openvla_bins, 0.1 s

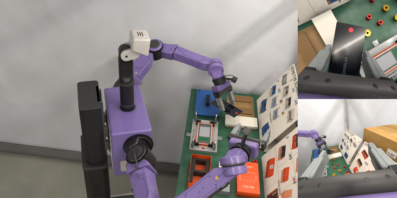R 367 114 1374, 49 -45 74, 86 17 -47, 94. L 403 33 2003, 33 92 21, -75 39 -53, 73. Base. Camera 1325, 0 -81 -59

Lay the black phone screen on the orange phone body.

128 128 128 128 128 128 255 120 132 122 127 140 136 171 128 128 128
